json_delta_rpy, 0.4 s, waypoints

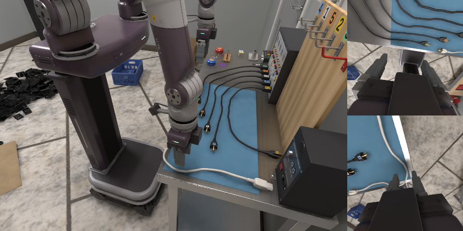R 426 -293 83, 3 0 -100, -8 -100 -1, 36. L 372 181 180, 0 0 -100, 0 -100 0, 94. Base. Camera 510 -634 531, -24 72 -65, 95 32 0

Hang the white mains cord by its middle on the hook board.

{"right": {"position": {"x": -18.6, "y": -2.9, "z": 0.5}, "rotation": {"roll": -0.1, "pitch": 1.3, "yaw": -0.4}}, "left": {"position": {"x": 0.0, "y": 0.2, "z": 0.0}}, "base": {"forward": -0.2, "left": 0.0, "turn_left": 0.0}}
